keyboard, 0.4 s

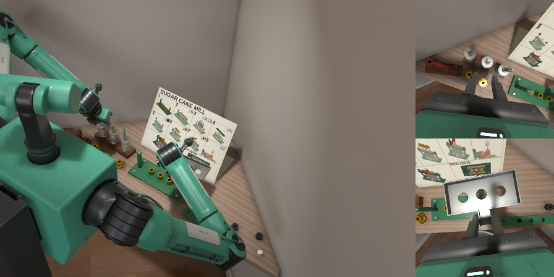R 2 1281 1081, 19 91 37, 89 -1 -45, 27. L -328 1258 1319, 15 90 40, 94 0 -35, 33. Base. Camera 1443, 6 71 71, 100 -8 0

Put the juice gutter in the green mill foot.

R> a82 f6 w33 e4 x27
